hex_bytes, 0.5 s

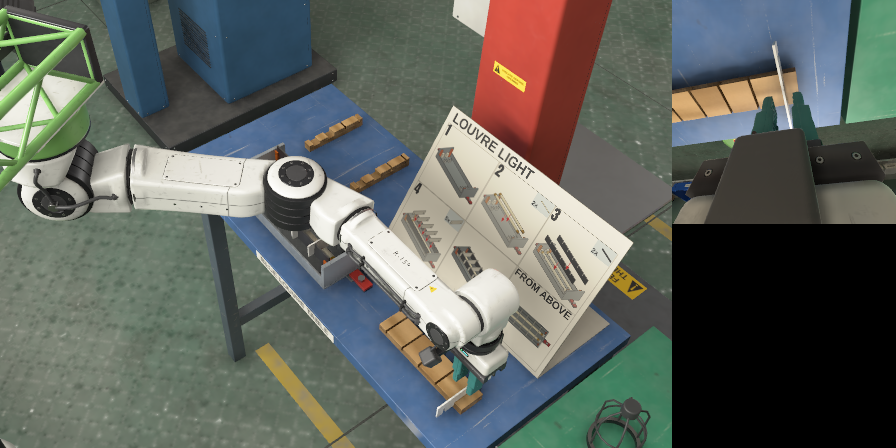R 213 1176 697, -1 100 1, 60 1 -80, 22. Base. Camera 2061, 0 75 66, 100 1 0

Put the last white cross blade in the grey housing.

7FE8029887E77F07E3C3A800800800
